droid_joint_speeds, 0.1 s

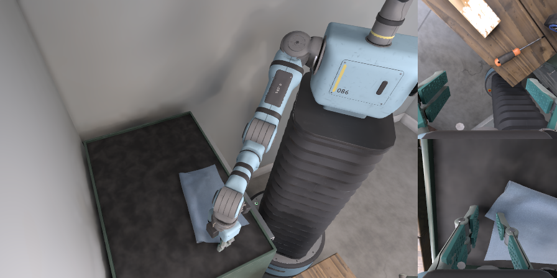R joints 55 6 41 1 -98 31, 528 -270 25, -3 -3 -100, -58 -81 4, 30. L joints 68 0 46 0 -114 0, 552 212 158, 0 0 -100, 0 -100 0, 120. Torso joints 492. Camera 865 -209 833, -64 -21 -74, -34 94 3

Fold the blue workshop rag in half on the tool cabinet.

[-0.02, -0.01, -0.02, 0.00, 0.04, 0.01, 0.75, 0.00, 0.00, 0.01, 0.00, -0.01, 0.00, 0.00, 0.000]
